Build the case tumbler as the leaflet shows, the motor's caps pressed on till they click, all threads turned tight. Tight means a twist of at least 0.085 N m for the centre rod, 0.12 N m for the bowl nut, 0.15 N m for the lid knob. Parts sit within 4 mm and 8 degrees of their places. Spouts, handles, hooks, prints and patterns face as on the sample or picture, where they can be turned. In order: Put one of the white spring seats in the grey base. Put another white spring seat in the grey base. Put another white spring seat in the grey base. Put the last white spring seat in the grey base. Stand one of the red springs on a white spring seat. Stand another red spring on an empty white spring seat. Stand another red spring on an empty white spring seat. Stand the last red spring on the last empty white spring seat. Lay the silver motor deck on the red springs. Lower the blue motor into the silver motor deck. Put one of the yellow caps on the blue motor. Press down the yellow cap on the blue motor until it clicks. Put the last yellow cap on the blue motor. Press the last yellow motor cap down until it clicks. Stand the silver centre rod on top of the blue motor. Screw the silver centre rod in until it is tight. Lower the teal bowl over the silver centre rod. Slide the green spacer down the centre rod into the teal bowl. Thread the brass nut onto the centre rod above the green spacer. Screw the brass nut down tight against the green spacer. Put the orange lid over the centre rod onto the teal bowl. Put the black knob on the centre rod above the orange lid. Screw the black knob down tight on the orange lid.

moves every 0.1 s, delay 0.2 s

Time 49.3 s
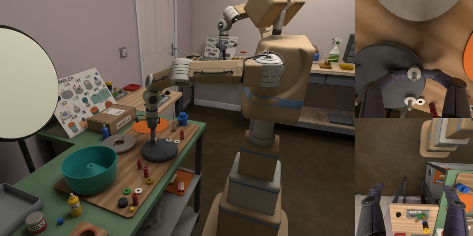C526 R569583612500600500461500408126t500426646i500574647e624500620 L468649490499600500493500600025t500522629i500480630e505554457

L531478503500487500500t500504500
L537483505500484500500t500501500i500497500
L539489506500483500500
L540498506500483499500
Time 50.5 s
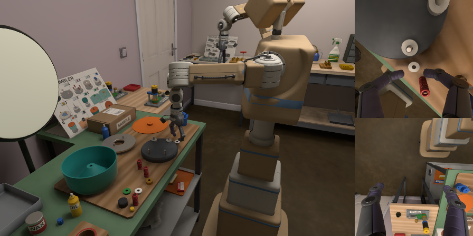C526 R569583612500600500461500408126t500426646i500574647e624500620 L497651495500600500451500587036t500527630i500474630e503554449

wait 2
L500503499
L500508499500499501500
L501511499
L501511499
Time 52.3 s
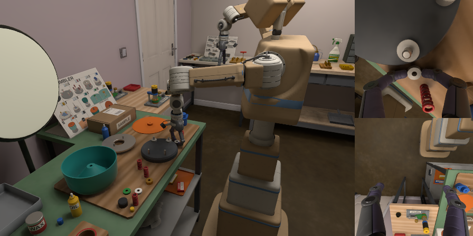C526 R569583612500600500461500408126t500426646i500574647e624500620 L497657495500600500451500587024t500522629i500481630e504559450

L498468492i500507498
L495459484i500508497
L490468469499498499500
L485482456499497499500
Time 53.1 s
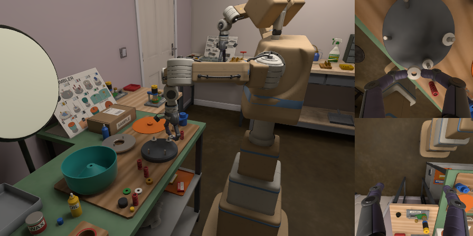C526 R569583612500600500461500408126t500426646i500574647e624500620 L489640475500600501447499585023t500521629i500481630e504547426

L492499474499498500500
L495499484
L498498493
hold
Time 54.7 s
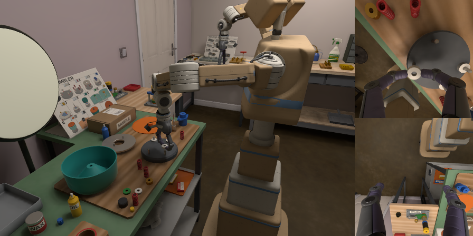C526 R569583612500600500461500408126t500426646i500574647e624500620 L484641460500600500444500583023t500521629i500481630e506548417

L501510499
L502512499501500500500
L502514500
L501512500
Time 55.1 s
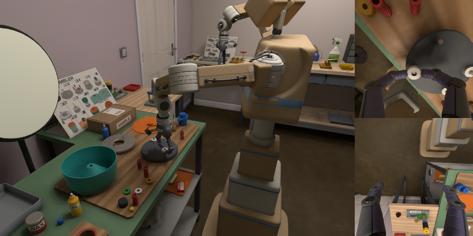C526 R569583612500600500461500408126t500426646i500574647e623500620 L484646460500600500444500583023t500521629i500481630e505550418

L501507499
L501502499
hold
L501499500
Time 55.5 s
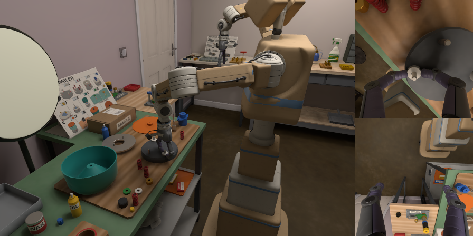C526 R569583612500600500461500408126t500426646i500574647e623500620 L484650460500600500444500583023t500521629i500481630e505552419

hold
Lt500496499i500506498
Lt500499500i500502500
Lt500501500i500499500
Lt500503500i500497500
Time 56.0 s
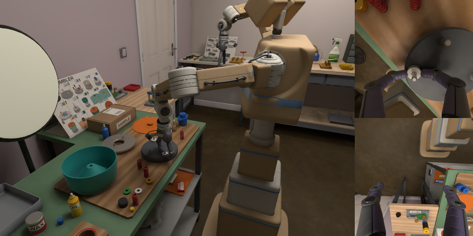C526 R569583612500600500461500408126t500426646i500574647e623500620 L484650460500600501444500583023t500521630i500481630e505552419

L501498500500501500500t500501500i500499500
L501492499t500502500i500498500
L500484497t500504500i500495500
L497476490500499500500
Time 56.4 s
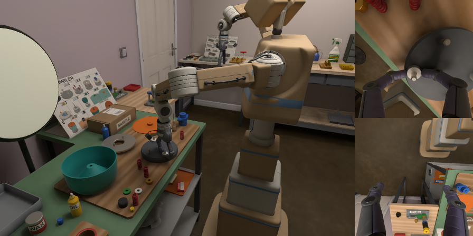C526 R569583612500600500461500408126t500426646i500574647e623500620 L484649460500600500445500584027t500523630i500479630e505552419

L492474479500498500500
L487483467500498500500
L482495458500497500500
L480501454499497500500
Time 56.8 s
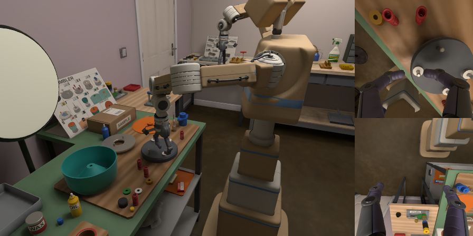C526 R570583612500600500461500408126t500426646i500574647e623500620 L480640452500600501443499582036t500527630i500474630e508547412

L480502453499497500500
L480502454500497500500
L481503454500497501500
L482507457499498501500
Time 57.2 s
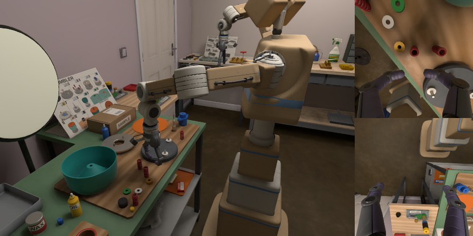C526 R569583612500600500461500408126t500426646i500574647e623500620 L471642432501600501439500580036t500527630i500474630e511548404

L483512459499498501500
L486515467499498500500
L489515475500498501500
L493511485
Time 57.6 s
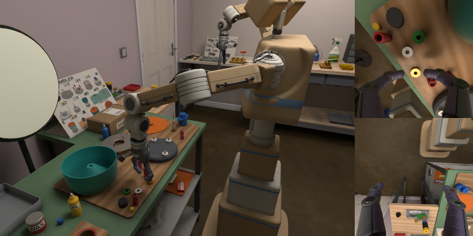C526 R569583612500600500461500408126t500426646i500574647e623500620 L463647414501600501437500578036t500527630i500474630e511552405

L497506491
L500502496
hold
hold
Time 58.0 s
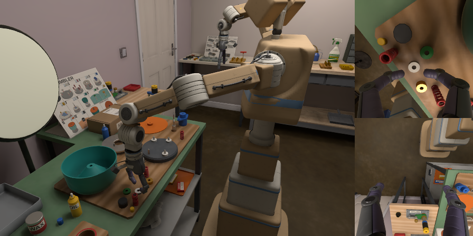C526 R569583612500600500461500408126t500426646i500574647e623500620 L461651409500600501436499577036t500527630i500474630e510555407

hold
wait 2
L503498501
hold
hold
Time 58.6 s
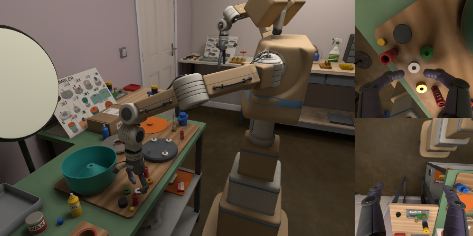C526 R569583612500600500461500408126t500426646i500574647e623500620 L461651410500600501436499577036t500527630i500474630e510555406

L501498500
hold
L501501500
L502505500499499499500
L502509501
L501510501500500500500
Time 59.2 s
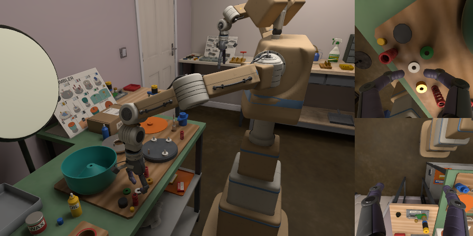C526 R569583612500600500461500408126t500426646i500574647e623500620 L461652410500600501436499577036t500527630i500474630e510556408

L501509500
L502507500
L502503500t500494500i500505500
L501500501
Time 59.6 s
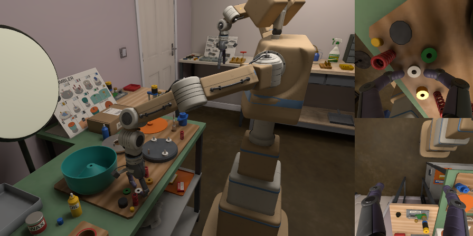C526 R569583612500600500461500408126t500426646i500574647e623500620 L461656410501600500436500577036t500527630i500474630e509559410

hold
Li500505500
L502499500500501500500t500499500i500505500
Lt500503500
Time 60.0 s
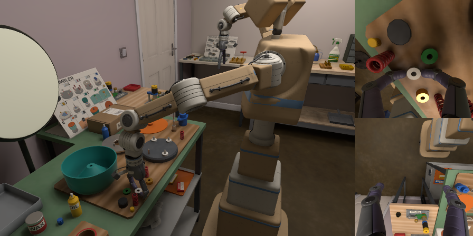C526 R569583612500600500461500408126t500426646i500574647e623500620 L461657410500600500436500577027t500522630i500478630e509559410

Lt500502500i500500501
Lt500499500i500502499
L502495502t500495499i500506498
L502488503t500494498i500508496
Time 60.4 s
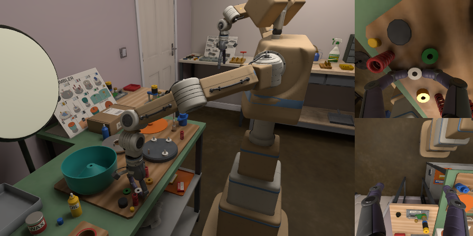C526 R569583612500600500461500408126t500426646i500574647e623500620 L461657410501600500436500577025t500523630i500481630e509559410

L502478511
L504469524500499500500t500495498i500508497
L505469535500498500500
L505475544500498500500
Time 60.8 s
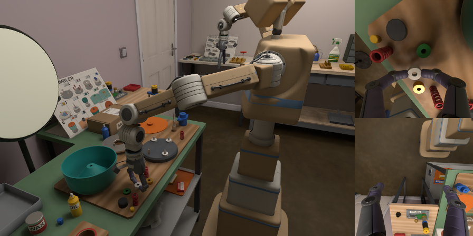C526 R569583612500600500461500408126t500426646i500574647e623500620 L461649415500600500436500577021t500521629i500483629e509553408

L506482551500498500500
L506490551500498500500
L506494552500498500500
L506496552500498499500
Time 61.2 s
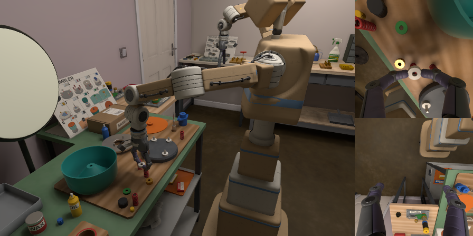C526 R569583612500600500461500408126t500426646i500574647e623500620 L463641436499600500434500575021t500521630i500483630e507549413

L505496547500498499500
L505496541500498500500
L504497531
L503498520501499500500
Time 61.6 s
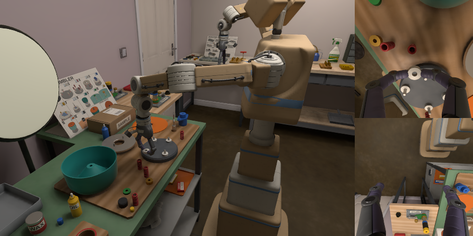C526 R569583612500600500461500408126t500426646i500574647e623500620 L465640456500600499431501573021t500521630i500483630e504550426

L502498510
L502499503
hold
hold
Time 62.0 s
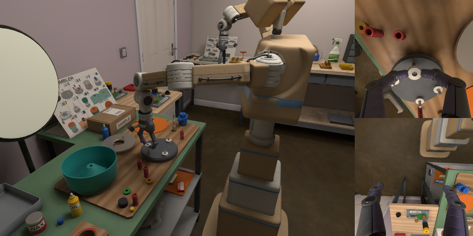C526 R569583612500600500461500408126t500426646i500574647e624500620 L465640462500600500431500572021t500521630i500483630e503550430

hold
hold
L501498499
L501498498
L501499498
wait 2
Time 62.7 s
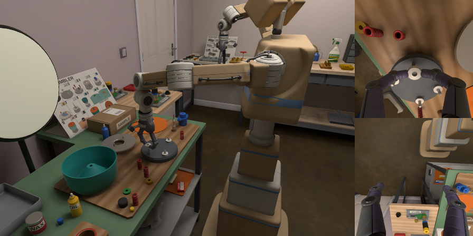C526 R569583612500600500461500408126t500426646i500574647e623500620 L465640462500600500431500572021t500521630i500483630e503550430

hold
L502503499
L503508498
L502510498
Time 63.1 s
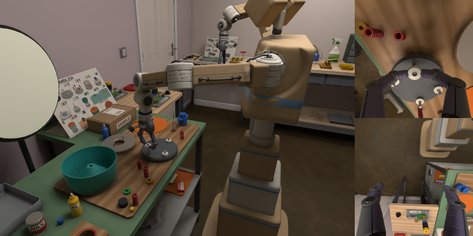C526 R569583612500600500461500408126t500426646i500574647e623500620 L465641462500600500431500572021t500521630i500483630e503551430

L501509499
L501512500
L502514500
L501511499
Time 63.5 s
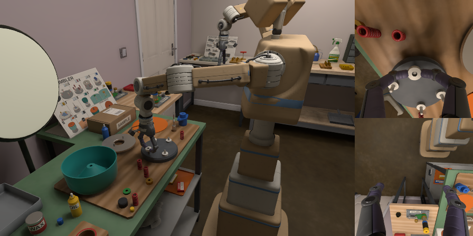C526 R569583612500600500461500408126t500426646i500574647e623500620 L465646462501600500431500572021t500521630i500483630e503554431

L501507499
L501503499
hold
hold
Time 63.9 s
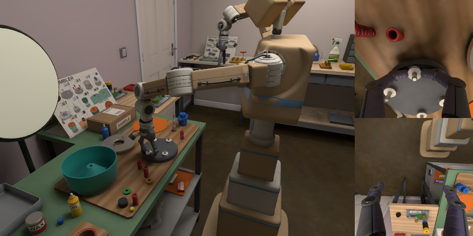C526 R569583612500600500461500408126t500426646i500574647e623500620 L465650462500600500431500572021t500521630i500483630e503556432

Lt500496499i500506498
Lt500499499i500502499
Lt500501500i500499500
L502497499t500503500i500497500
L502491498t500505501i500495500
L501483495t500506501i500492500
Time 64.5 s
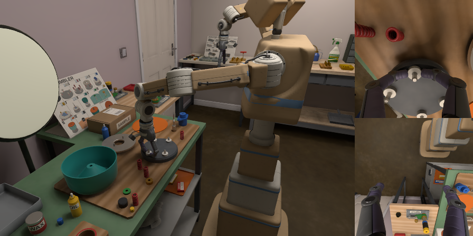C526 R569583612500600500461500408126t500426646i500574647e623500620 L465650462500600500431500572023t500522630i500482630e503556431

L500477482t500503500i500494500
L499476467499499500500
L498483454500498500500i500499500
L498493447500497500500t500497500
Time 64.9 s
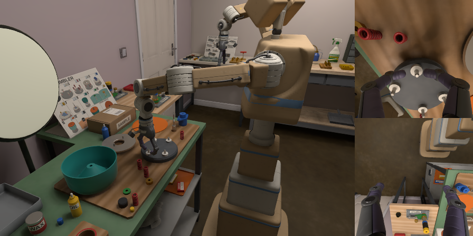C526 R569583612500600500461500408126t500426646i500574647e624500620 L465643456500600500431500572035t500527630i500475630e504551424

L498499446500497500500t500495499i500503499
L498500445500498500500t500497500i500503500
L498500446500498500500i500503499
L498500447499497500500t500498499i500505498
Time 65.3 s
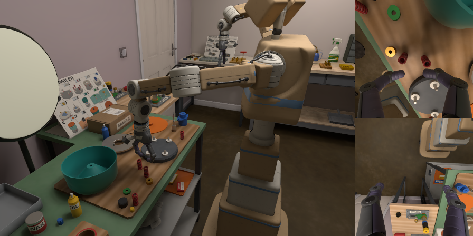C526 R569583612500600500461500408126t500426646i500574647e623500620 L463641434500600500428500569031t500524630i500475630e508550410

L498499447499497500500t500501500i500501500
L498499447499497500500t500499499i500504499
L498499456t500501501i500498502
L499499464500499501500
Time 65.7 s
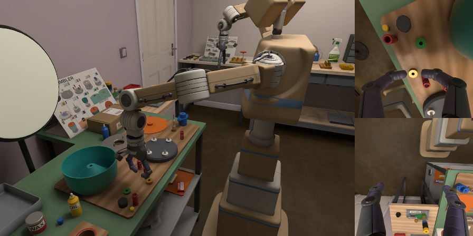C526 R569583612500600500461500408126t500426646i500574647e623500620 L462641410500600500425500566027t500523629i500479629e511551403

L499499475500499501500
L500498484
L501498493499499500500
hold
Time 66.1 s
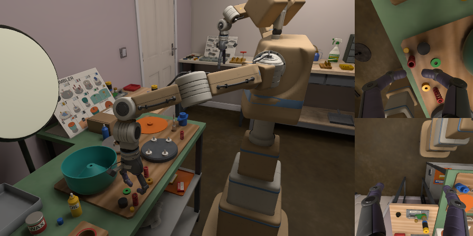C526 R569583612500600500461500408126t500426646i500574647e623500620 L461641396500600501424499565029t500523630i500478631e511552404

hold
hold
hold
hold
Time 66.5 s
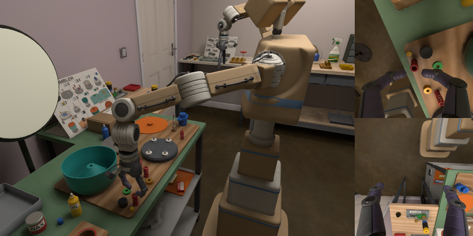C526 R569583612500600500461500408126t500426646i500574647e623500620 L460641395500600500423500564029t500523630i500477631e511552404

L503498502
L503498503
hold
hold
hold
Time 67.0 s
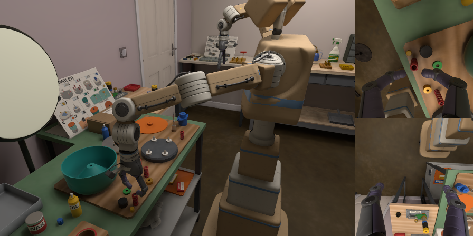C526 R569583612500600500461500408126t500426646i500574647e623500620 L461641395500600500423500564029t500523630i500477631e511552404

L502505501
L502512501
L502516500
L502517500
L502513500
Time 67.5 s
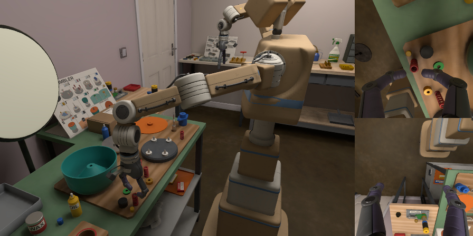C526 R569583612500600500461500408126t500426646i500574647e623500620 L461645395500600500423500564029t500523630i500477631e511555405

L502507501t500494500i500505500
L502502501
L502499501500501500500i500505500
Li500505500
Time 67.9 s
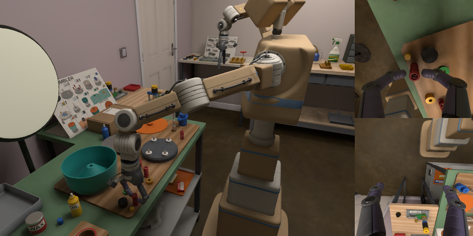C526 R569583612500600500461500408126t500426646i500574647e623500620 L461651395500600500423500564025t500520630i500479631e510558407

Lt500498500i500505500
Lt500502500i500501500
Lt500500499i500503498
Lt500498498i500506496
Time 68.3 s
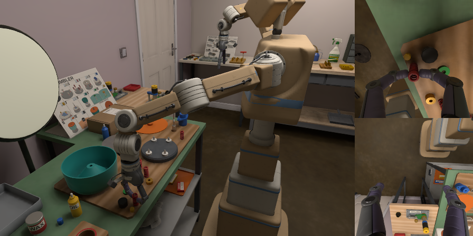C526 R569583612500600500461500408126t500426646i500574647e623500620 L461651395500600500424500565017t500517630i500483631e510558407

L502497500t500496497i500507496
L502491502
L502483506t500495498i500507498
L504476520500498500500
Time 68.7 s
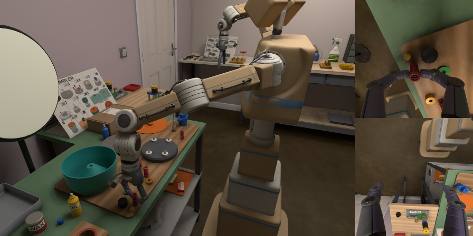C526 R569583612500600500461500408126t500426646i500574647e623500620 L461650395500600500424500565016t500518629i500485630e510557406

L505472536500496500500
L505473545500496500500t500495498i500508496
L505475550500495500500e495485506
L505481552500494500500e494487515
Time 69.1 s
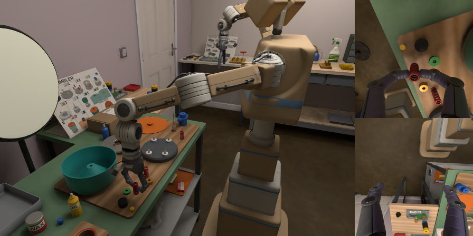C526 R569583612500600500461500408126t500426646i500574647e623500620 L461641406500600500421500562015t500517629i500485631e512550403

L505486553500494499500e489489521
L506490555501494499500e489493527
L506493554501494500500e489493528
Re498500500 L506495555500494500500e489494533
